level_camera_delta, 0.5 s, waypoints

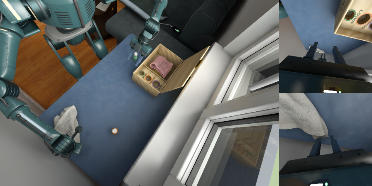R -221 795 -60, -7 98 -17, 98 3 -18, 32. L 69 644 419, -34 83 -45, 80 0 -60, 50. Base. Camera 1576, 16 93 33, 99 -17 0

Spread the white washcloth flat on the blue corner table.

R506495510512435503500 L500500500 B500500500
